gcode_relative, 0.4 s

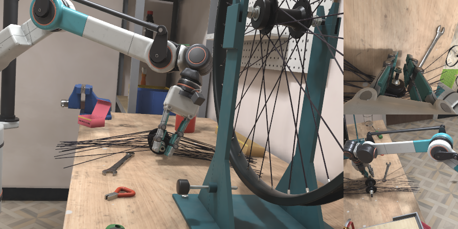R 797 119 43, -12 -35 -93, -73 -60 32, 23. Camera 1303 -673 275, -52 84 -15, 84 54 10

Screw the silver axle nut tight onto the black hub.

G91 G1 X-3.2 Y-3.0 Z0.4 A19.6 B-22.1 C-3.5 S23.2
